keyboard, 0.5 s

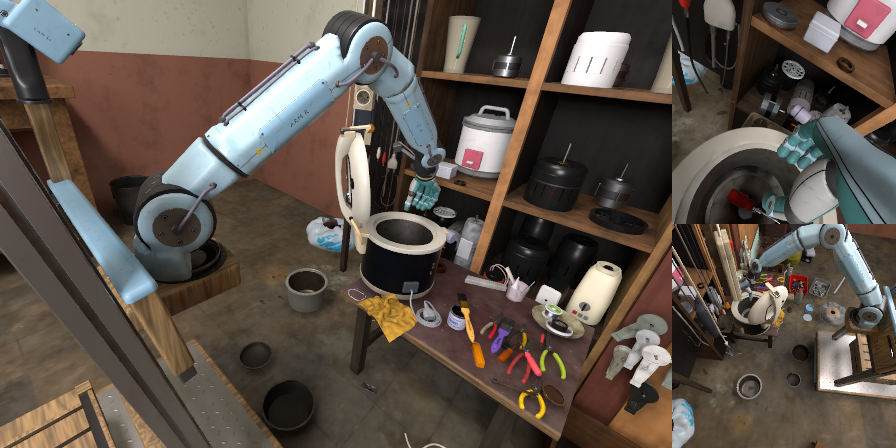R 279 417 969, -22 97 6, 65 10 75, 44, tips 15 17 124, 21 77 125, 4 76 125, -12 77 122, -28 79 109. Camera 1078, 3 46 89, 100 -7 0

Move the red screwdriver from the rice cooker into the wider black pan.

> a13 f42 s3 k1 q4 j1
